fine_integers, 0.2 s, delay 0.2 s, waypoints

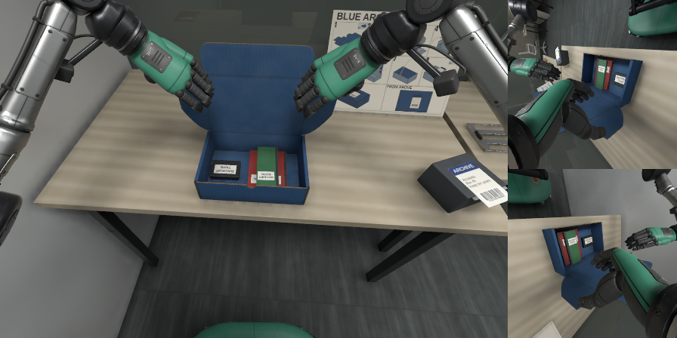R 546 -148 995, 56 -4 -83, -35 89 -28, 76, tips 15 1 125, 21 92 126, 4 92 126, -13 92 122, -27 92 108. L 566 150 995, 56 -4 -83, 47 84 27, 70, tips 15 -4 124, 21 -89 125, 4 -89 125, -13 -90 122, -28 -91 108. Base. Head 0 45. Camera 131 2 1295, 62 0 -79, 0 -100 0
54623,-14809,99454,-5776,24939,-2342,7603,1489,100,12481,2068,9216,12551,402,9190,12552,-1255,9233,12180,-2716,9165,10831,56551,15008,99496,7331,24449,1687,7003,1484,-412,12435,2110,-8917,12546,383,-8914,12483,-1253,-9000,12157,-2788,-9140,10830,0,0,0,4,7837

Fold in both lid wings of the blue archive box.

54904,-14938,99397,-6014,24889,-2368,7441,1492,255,12483,2066,9024,12550,404,8949,12553,-1254,9042,12179,-2736,8972,10872,56926,14923,99447,7538,24419,1852,6776,1485,-673,12436,2108,-8675,12546,384,-8672,12484,-1251,-8758,12157,-2788,-8742,10879,-39,-34,5,34,7828
